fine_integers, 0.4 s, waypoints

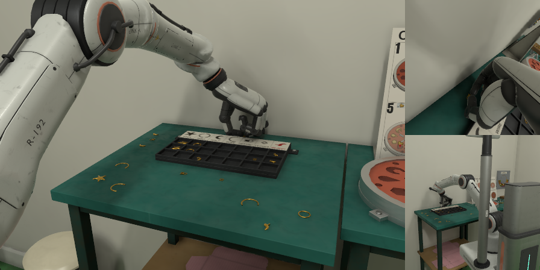R 848 80 847, 12 7 -99, 55 -84 1, 0, tips 25 54 154, 27 77 156, 9 62 99, -14 57 89, -30 56 80. Base. Camera 16 -345 1198, 78 53 -34, 56 -83 -2
84844,8007,84672,-29759,-8835,-2099,0,2466,5401,15401,2650,7689,15639,897,6192,9889,-1370,5679,8896,-2961,5619,7970,0,0,0

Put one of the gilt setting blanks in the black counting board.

84847,8050,85047,-29754,-8819,-2064,0,2538,5891,15205,2731,7190,15351,902,6187,9340,-1365,5778,8339,-2970,5779,7523,1,-6,0
